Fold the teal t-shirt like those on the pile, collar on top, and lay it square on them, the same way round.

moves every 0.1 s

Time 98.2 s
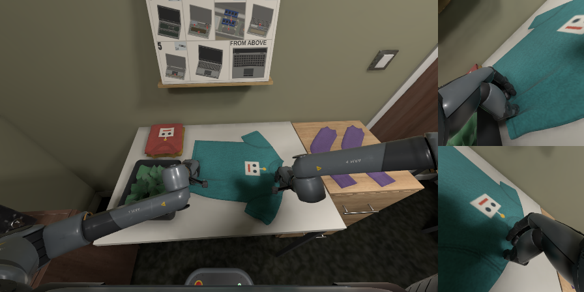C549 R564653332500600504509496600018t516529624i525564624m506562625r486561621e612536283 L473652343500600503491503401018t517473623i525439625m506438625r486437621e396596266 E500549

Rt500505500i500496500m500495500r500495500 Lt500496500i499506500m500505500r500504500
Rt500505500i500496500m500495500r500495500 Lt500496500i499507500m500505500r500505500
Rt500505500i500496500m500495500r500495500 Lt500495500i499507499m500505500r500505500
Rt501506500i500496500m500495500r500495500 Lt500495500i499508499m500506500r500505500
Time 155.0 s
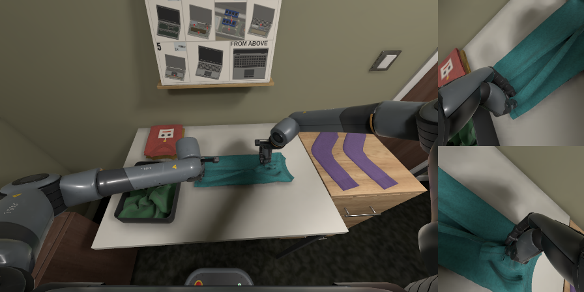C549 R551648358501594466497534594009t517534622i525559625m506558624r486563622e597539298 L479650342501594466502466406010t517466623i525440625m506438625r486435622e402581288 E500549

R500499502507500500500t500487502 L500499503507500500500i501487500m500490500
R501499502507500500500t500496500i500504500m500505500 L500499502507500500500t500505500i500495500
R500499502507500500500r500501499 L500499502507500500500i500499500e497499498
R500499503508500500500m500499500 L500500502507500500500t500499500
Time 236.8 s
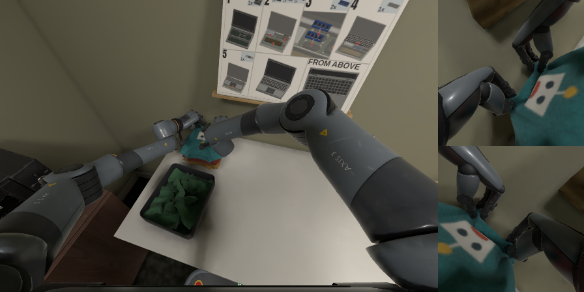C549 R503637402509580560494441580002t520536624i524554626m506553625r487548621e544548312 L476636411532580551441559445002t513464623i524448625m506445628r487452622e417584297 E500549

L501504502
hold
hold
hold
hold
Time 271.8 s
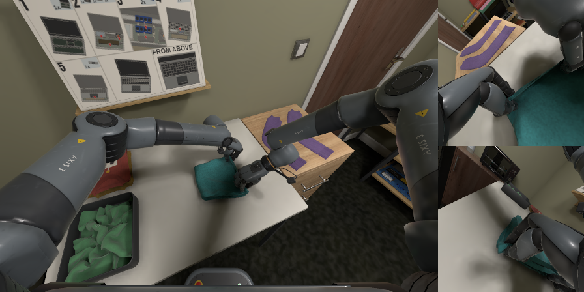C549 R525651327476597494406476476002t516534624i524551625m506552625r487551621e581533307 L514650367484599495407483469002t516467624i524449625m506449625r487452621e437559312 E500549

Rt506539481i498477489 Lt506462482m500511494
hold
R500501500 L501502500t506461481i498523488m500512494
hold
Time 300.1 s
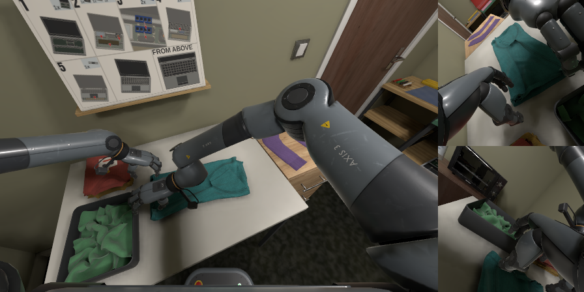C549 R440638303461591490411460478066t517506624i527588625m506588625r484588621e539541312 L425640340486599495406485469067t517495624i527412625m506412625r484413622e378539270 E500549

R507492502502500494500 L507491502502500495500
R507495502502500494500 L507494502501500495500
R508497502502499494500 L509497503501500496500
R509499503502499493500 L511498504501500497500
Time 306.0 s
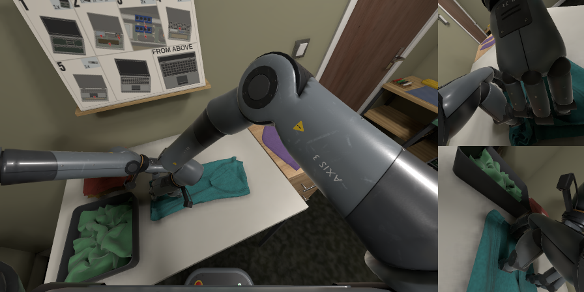C549 R451650319497599514400498496062t517508624i527586625m506585625r484585621e521529304 L445651340502600501410502456070t517496624i527410625m506410625r484410621e382544278 E500549

R500498500t500512500i499490500m500488500r501488500 L499501503500503500500i500502500r500503500
R500498500t500511500i499489500m500495500r501494500 L499501504500503500500t499495500i500504500m500502500r501506500
R500497500t500502500i500495500m500495500r500495500 L499501504500503500500t499489500i499507500m500504500
R500497500t500502500i500495500 L499500504500503500500t499488500i500507501
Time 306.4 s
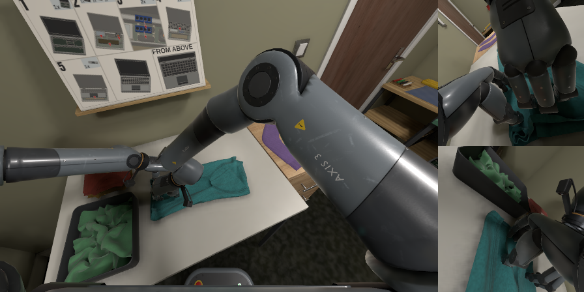C549 R451649319497599514400498496041t517518624i526575625m506576625r485576621e521528304 L445651342501600501409501459064t517493624i527414625m506412625r484415621e382546279 E500549

R500497500t501500500m500499500r500495500 L499501504500503499500t500493500i500505500m500504500r500503500
R500497499t501509499i499493499m500497499r501493500 L499501504500503499500i500503500m500504500r500505500
R500496498499502500500t500502500i500500499m500499500r500499500 L499501504500503500500t500499499i500503499m500505499r501506500
R501495497499505500500i500501500m500499500r500502500 L499501503500503500500m500504500r501506500
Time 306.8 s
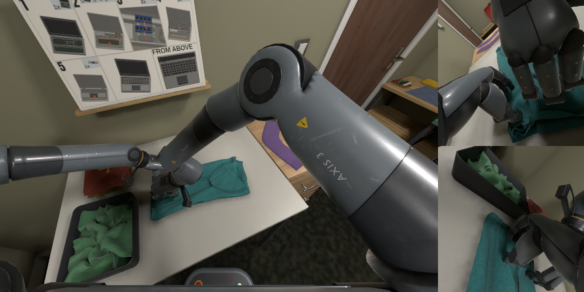C549 R451648318498599514400498497033t517523623i526570624m506573624r485570621e521526303 L445651343502600500407502464052t518487624i527420625m506417624r484420621e383547279 E500549

R501494494499506499500 L499501503500503500500i500502500m500503500r500505500
R500493492499506499500 L499501503500504500500i500502500m500503500r500504500
R499494490498507499500 L499500502501504500500
R499494491498507500500 L499501502501503500500m500502500r500502499
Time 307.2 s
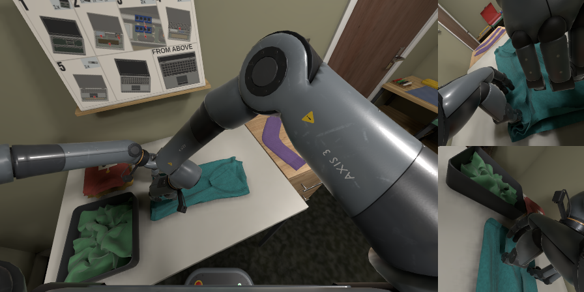C549 R451645315500599512400499507036t517520624i526573625m506573625r485573621e521523302 L444651344502600501405502469049t518486623i526422624m506421624r485426621e383549280 E500549

R499496491498508500500 L500501502500503500500r500502499
R499497494498510499500 Li500501500
R498498496497512499500e500500500 L500501500500501500500m500501500r500501500
R497499496497512500500e502503502
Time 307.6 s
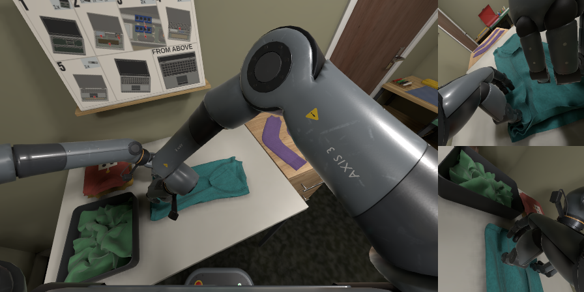C549 R450644312503600508403501524036t517520624i526573625m506573625r485573621e521522302 L444651345502600501404502472048t518486623i526422624m506422624r485428621e383550280 E500549

R497499496497513500500e502503502 Li500501500m500501500
R497499496497513499500
R497499496497513499500e503505503 Lr500501500
R496499496497513500500e509512508
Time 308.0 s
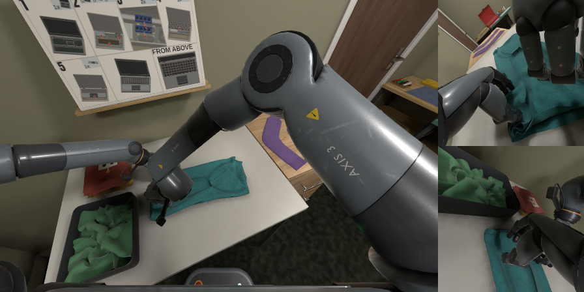C549 R449643310505600503409503542036t517520624i526573625m506573625r485573621e522523303 L444651345502600501404502472047t518486623i526423624m506422624r485428621e383550280 E500549

R496499497497513500500e508511507
R497499499498513500500e500507502
R496500498498513500500
R495500497497512500500 Lt499499500
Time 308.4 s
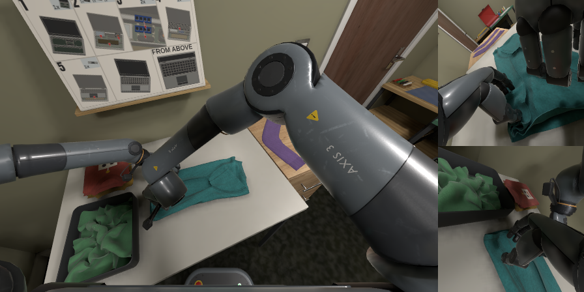C549 R447643309505600498419505559036t517520624i526573625m506573625r485573621e523527304 L444651345501600501404502472047t517486623i526423624m506423624r485429621e383550280 E500549

R496500499497512499500 Li500501500
R497500500498512499500 Lm500501500
R497501499499511500500
R496501500499511500500
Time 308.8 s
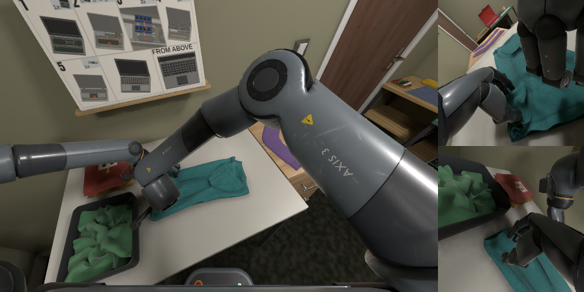C549 R446643308505600495430507571036t517520624i526573625m506573625r485573621e521529304 L444651345501600501404502471046t517486623i526423624m506423624r485429621e383550280 E500549

R496501501499511499500
R496502501499511499500
R496502500499510499500e498511501
R496502501500509499500e501515503
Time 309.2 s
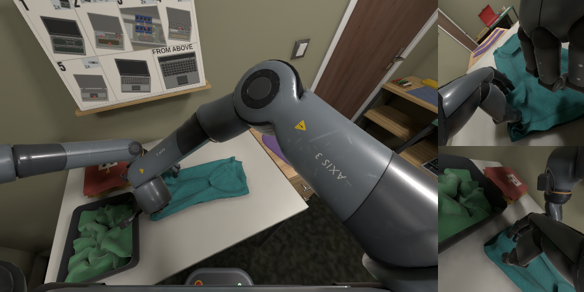C549 R444644308505600492444510582036t517520624i526573625m506573625r485573621e519532304 L444651345502600501404502471046t517486623i526423624m506423624r485429621e383550280 E500549

R497503502500509500500e504515504
R497502502499509500500
Re500508501 Li500501500
R499501500500502500500
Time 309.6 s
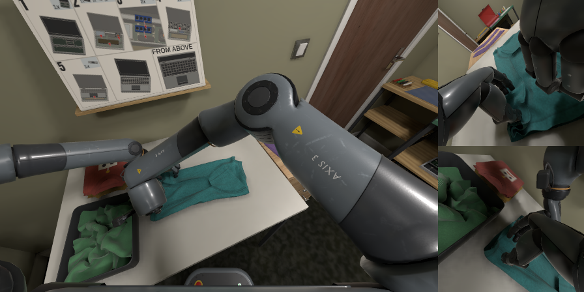C549 R443644309505599491452510587036t517520624i526573625m506573625r485573621e520537305 L444651345502600501404502471046t517486623i526423624m506423624r485429621e383549280 E500549

hold
R500500500 Lr500501500
hold
Rt500498500i500503500m500502500r500502500
R500500501t500492500i501508500m500508500r499508500 Lt500502500i500497500m500497500r500495501
R500501502501501500500t500490500i501510500m500510500r499510500e502507502 Lt500508501i501491501m500491501r499486501
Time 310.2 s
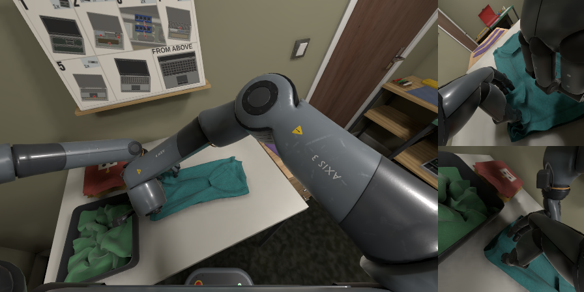C549 R443644309505599491453510587039t517519624i526574625m506574625r485574621e520537305 L444650345502600501404502471046t517486623i526424624m506423624r485430621e383549280 E500549

R500502503501502501500e504509503 Lt500511500i501487500m500487500r499485501
R500502503501502501500e505509503 Lt500511500i501488500m500489500r499486500
R500502503502502501500e503508502 Lt500509499i501491499r499491499
R500503503502502501500e503509502 Lm500497500
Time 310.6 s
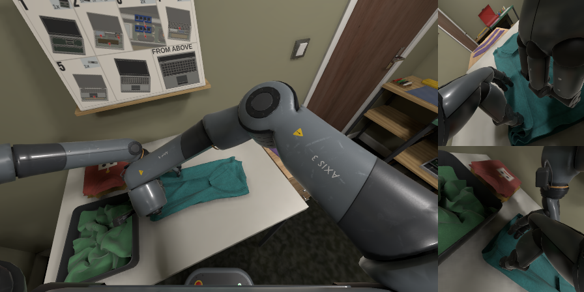C549 R443645310503600493455508589056t517510624i527583625m506583625r484583621e522541306 L444651345501600501404502472071t517496624i528409625m506410625r484411622e383550280 E500549

R500503503502502501500e503509503 Lt500505500i500498500
R500503502502502501500e503509501 Li500501500
R500504502502502501500e502509501 Li500502500
R500505501502502501500e503511501 Lt500501500r500502500
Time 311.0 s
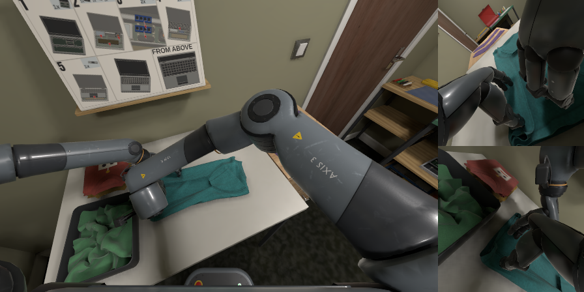C549 R443646312502600496458505591057t517510624i527583625m506583625r484583621e523545306 L444650345501600501404502471075t517500624i528408624m506409625r483409621e383549280 E500549

R500504501e503510501 Lt500494500i500503500m500502500r500505500
R500505500e504511501 Lt500488501i500505501m500503500
R500506500e504511501 Lt500486500i500507501m500504500r500504500
R500505501e502510500 Lt501490500i500505500r500503500
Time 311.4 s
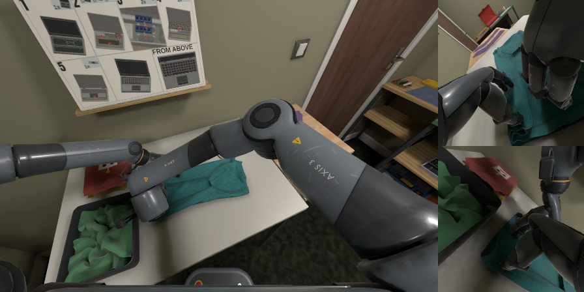C549 R443649312501600497459503591057t517510624i527583625m506583625r484583621e525550307 L444651345501600501404502471063t516492624i527413625m506412625r484414621e383550280 E500549

R500505501e505511501 Lt501497500m500503500r500504500
R500505500e503512500 Lt500499500i500502500m500504500r501506500
R500505500 Li500502500m500504500
R500504501 Lr500504500
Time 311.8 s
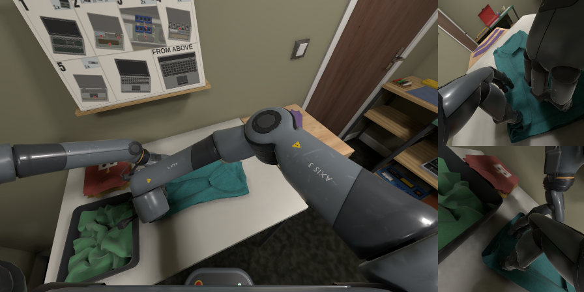C549 R442651312501600497459503591057t517510624i527583625m506583625r484583621e526554307 L444651345501600501404501472057t517489624i527416625m506415625r484419621e383550280 E500549

Lm500502500
Lr500502500
Lt500500499
Lm500501500
Li500501500r500502500
Lt500499500m500502500
Rt500506500i500495500m500495500r500495500
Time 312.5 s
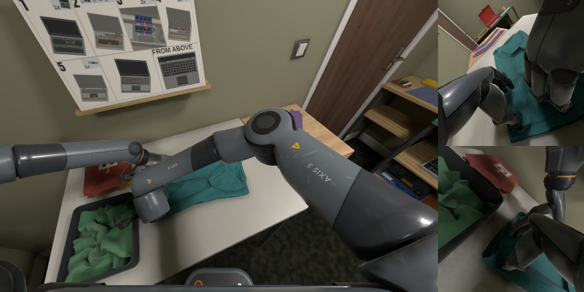C549 R443652312501600497459503591057t517510624i527583625m506583625r484583621e526554307 L444651345502600501404502471056t516489623i527417625m506418625r485423621e383550280 E500549

R499500501t500512500i499490500m500489500r501489500 Li500501500
R499500503t500512500i499488500m500488500r501488500
R499500503t500511500i499488500m500488500r501488500 Li500501500r500501500
R499500503t500510500i499488500m500488500r501488500
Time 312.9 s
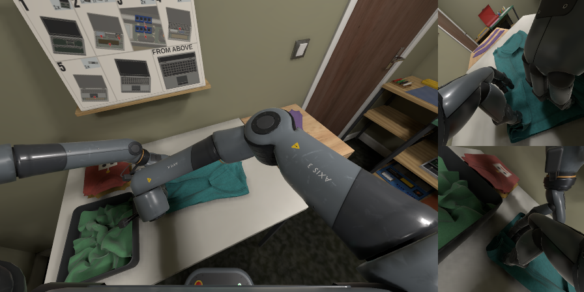C549 R442652313501600497459503591033t517522624i526571625m506571625r485571621e526554307 L444651345502600501404502471055t516489623i527417625m506419625r485424621e383550280 E500549

R498500503t500509500i499494500m500494500r500495500
R498500502t500504500i500495500m500495500r500496500 Li500501500
R499500502t500504500r500498500e501505500
R499500502t501511497i499491498m500495499r501492500e505507501
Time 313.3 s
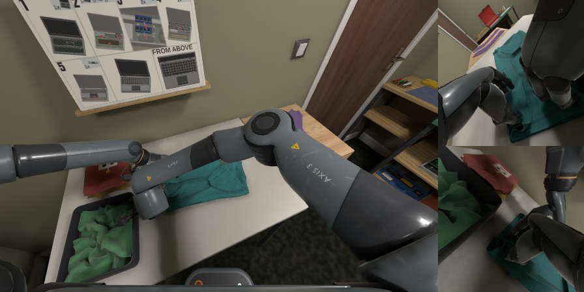C549 R442652314501600497459503591019t517529624i525564625m506563625r486563621e526555307 L444651345502600501404502471055t516489623i527418625m506419625r485425621e383550280 E500549

R499501503t502522492i499485495m500492497r501492500e504510500 Li500501500
R499501503t502519493r501493500e504508500
R499500503t501506498i500495499m500497499 Lm500501500
R499500503t500501500i500498500m500499500
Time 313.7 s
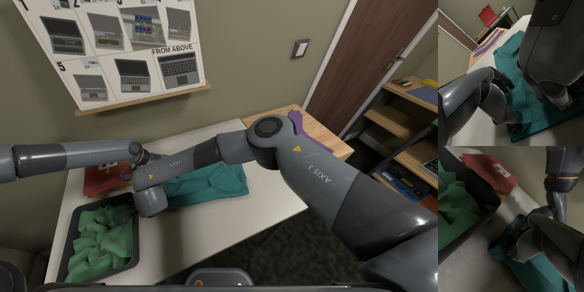C549 R441652315501600497459503591002t517539621i524557623m506559624r487555621e527558307 L444651345502600501404502471054t517489623i527418625m506419625r485425621e383550280 E500549

R499500503t500499501
R499500503t500499501i500499500r500498500 Li500501500
R499500503t500498501m500499500
R499500502
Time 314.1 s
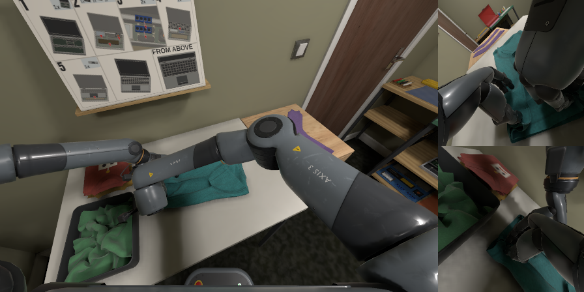C549 R441652316501600497459503591004t517537622i524556624m506558624r487554621e527558307 L444651345502600501404502471054t517489623i527418625m506419625r485425621e383550280 E500549

Rt500499500r500499499
Rt500499500
Rt500499500
Rt500499501i500501501m500500501
Rt500499501
hold
Ri500499500m500499500r500498500
Rt501508498i499494498m500496499 L500500500r500499500
Rt502520492i499487495m500493497 L500498500t500503500i500497500m500496500r499494500
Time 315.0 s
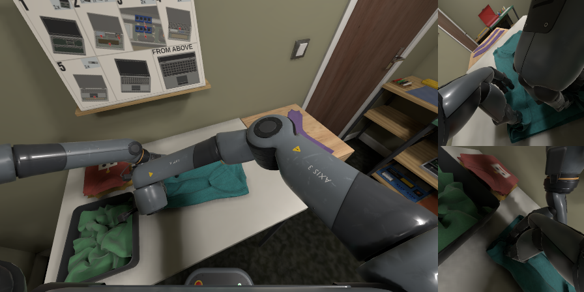C549 R440652317501600497459503591004t517536623i524555625m506556625r487551621e527558307 L444651345502600501404502471054t517489623i527418625m506420625r485424621e383550280 E500549

Rt504531486i499482492m500490496 L500496501t500506500i501493500m500492500r499488500
Rt505532484i498481491m500490495 L500495501t500507500i501492500m500491500r499487500
Rr500499500 L500494501
R500499500t505532483i498481491m500489495 L500493501i500498500
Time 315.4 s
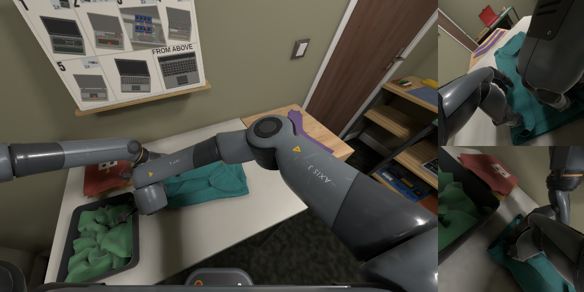C549 R440652316501600497459503591000t517538623i524554624m506555624r487550621e527558307 L444649345502600501404502472068t516495623i527411625m506411625r484411621e383549279 E500549

R500498500t505533483i498480491r500498500 L500492501
R500498501 L500492501
R500498501 L501491502500501500500
R500497501i498480490m500488495 L502490503
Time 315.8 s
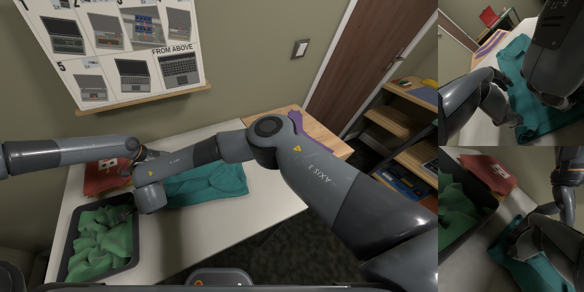C549 R440651317501600497459503591000t517538623i524554625m506555624r487549621e527558307 L444645345502600501404502472070t516496623i527410625m506410625r484410621e382547279 E500549

R500496501t505534483 L502490504500501501500
R499495501r500499500 L502491504500502501500
R499495502i498479490 L503491504
R500495502 L504491504499501500500
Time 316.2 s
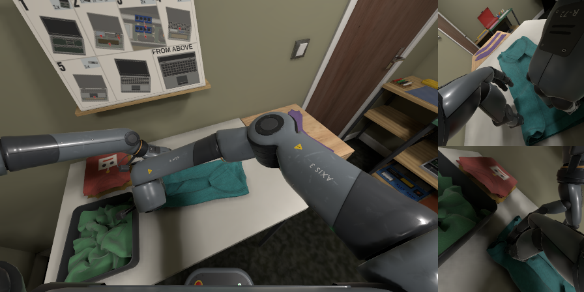C549 R440649317501600497459503591000t517538623i524553624m506555625r487548621e528557307 L445641347501600501403501474070t516496623i527410625m506410625r484410621e383546279 E500549

R500495502m500488494 L504491504e503495505
R499496501 L503493504500501501500
R499497501t505535482 L502495503
hold
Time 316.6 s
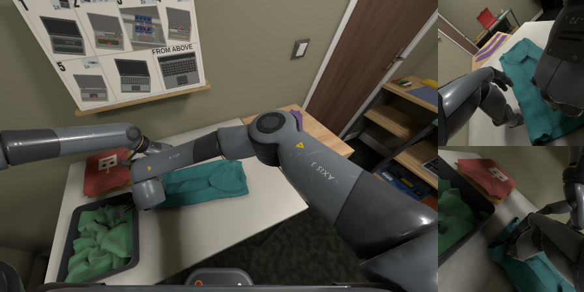C549 R440647318501600497459503591000t517538623i524553625m506555625r487548621e528556307 L446638349500600500403500475070t516496623i527410625m506410625r484410621e383544280 E500549

hold
hold
Le502496503
Le505489507
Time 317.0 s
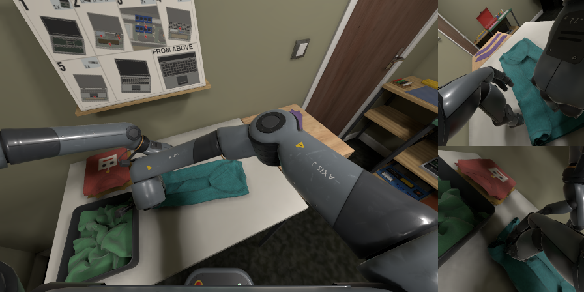C549 R440647318501600497459503591000t517538623i524553625m506555625r487548621e528556307 L446638349500600500403500475070t516496623i527410625m506410625r484410621e384543281 E500549

Le507485509
Le509481510
Le509482509
L499500500e510484510
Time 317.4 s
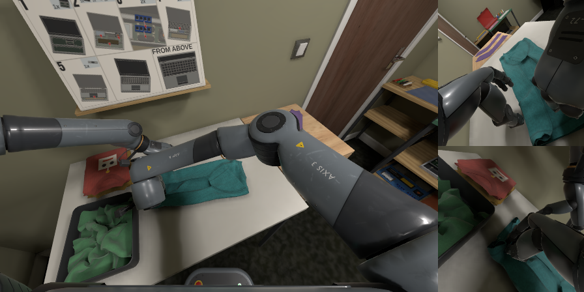C549 R440647318501600497459503591000t517538623i524553625m506555625r487548621e528555307 L446638349500600500403500475070t516496623i527410625m506410625r484410621e387536285 E500549

Le511484510
Le512483510
Rt505532485i499482492m500490495r500501501 L503498501t500493500i500504500m500505500r500505500
R501500500501500500500t502516493i500494496m500499497r499509501 L510497503
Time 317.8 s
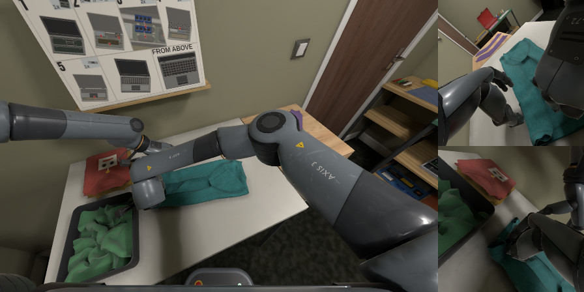C549 R440647318501600497459503591000t517538623i524553625m506555625r487548621e528555307 L447638349500600500403501475068t516495623i527411625m506411625r484411621e392530289 E500549

R500501499502500501500t501495499i501511500m500510499r499516501 L516496504i500504500m500505500r500505500
R499501500502500501500t500486501i501515500m500513500r498518500 L519495505t500495500i500505500m500505500r500505500
R500501501502500501500t500482501i502516500m500514500r499511500 L519495505t500496500m500505500r500505500
R500501501502500501500t500488501i501509500m500508501r499508499 L520496504t500496500i500505500m500505500r500505500e513494511
